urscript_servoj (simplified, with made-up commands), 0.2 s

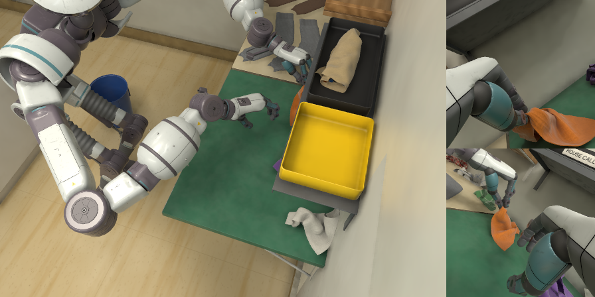R joints 107 45 -70 116 46 -51 40, 778 0 907, 30 24 -92, 73 56 38, 60, tips 21 18 153, 30 99 155, 6 98 155. L joints 136 58 -112 108 9 -31 91, 896 212 917, 58 -18 -80, -76 23 -60, 0, tips 19 -46 154, 26 -63 155, 6 -58 153. Torso joints 286. Base. Camera 931 -805 1918, -19 53 -83, 95 32 -1
right: servoj([1.8603, 0.7780, -1.2189, 2.0287, 0.8036, -0.8954, 0.6981])
right: rq_move(126)
right: set_thumb([0.021, 0.018, 0.153])
right: set_index([0.030, 0.099, 0.155])
right: set_middle([0.006, 0.098, 0.155])
left: servoj([2.3787, 1.0086, -1.9528, 1.8849, 0.1563, -0.5380, 1.5873])
left: rq_move(255)
left: set_thumb([0.019, -0.046, 0.154])
left: set_index([0.026, -0.063, 0.155])
left: set_middle([0.006, -0.058, 0.153])
set_torso([0.286])
set_base([0.000, 0.000, 0.0000])

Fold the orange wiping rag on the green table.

right: servoj([1.8630, 0.7783, -1.2177, 2.0307, 0.8048, -0.8984, 0.6985])
right: set_thumb([0.021, 0.017, 0.153])
left: servoj([2.4524, 1.0245, -1.9935, 1.9414, 0.2555, -0.5915, 1.5382])
left: set_thumb([0.025, -0.077, 0.142])
left: set_index([0.029, -0.043, 0.146])
left: set_middle([0.007, -0.052, 0.150])
set_torso([0.285])
set_base([0.000, 0.000, 0.0003])
